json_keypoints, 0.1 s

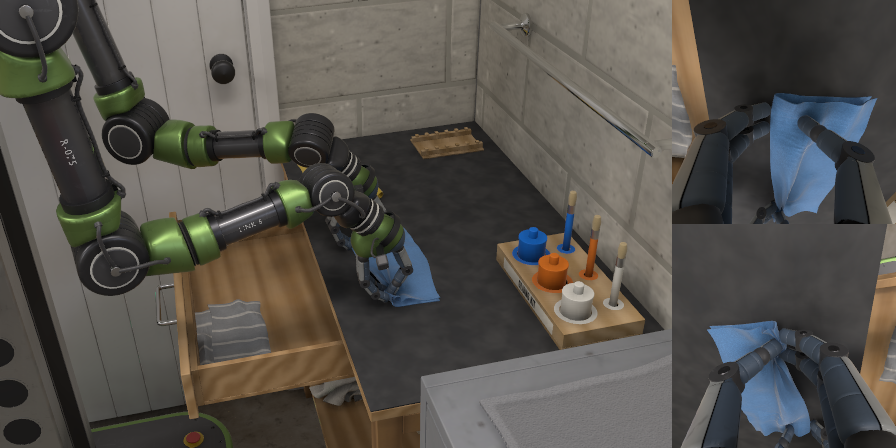R 544 -160 823, 10 0 -99, -99 7 -10, 0, tips 0 -10 145, 12 3 146, -12 2 146. L 542 24 820, 4 0 -100, 100 4 4, 30, tips 0 24 145, 12 -23 147, -12 -23 147. Base. Camera 252 -1226 1649, 17 83 -53, 97 -22 -5
{"right": {"points": [531.8, -159.9, 942.0, 554.0, -160.4, 823.7, 534.1, -158.9, 821.6], "thumb": [0.0, -10.1, 145.1], "index": [11.5, 2.5, 146.1], "middle": [-11.5, 1.7, 145.9]}, "left": {"points": [537.2, 23.4, 939.6, 566.2, 24.6, 820.6, 516.8, 22.9, 818.8], "thumb": [0.0, 23.9, 145.4], "index": [11.5, -22.7, 146.8], "middle": [-11.5, -22.7, 146.7]}, "base": [0.0, 0.0, 0.000]}

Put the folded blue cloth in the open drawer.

{"right": {"points": [531.6, -159.8, 941.8, 553.7, -160.4, 823.4, 533.9, -158.9, 821.4], "thumb": [0.0, 18.2, 128.6], "index": [11.5, -17.9, 134.6], "middle": [-11.5, -19.5, 133.7]}, "left": {"points": [536.8, 24.0, 937.0, 566.2, 25.2, 818.0, 516.2, 23.5, 816.1], "thumb": [0.0, 24.2, 145.5], "index": [11.5, -23.1, 147.3], "middle": [-11.5, -23.0, 146.8]}, "base": [0.0, 0.2, 0.000]}
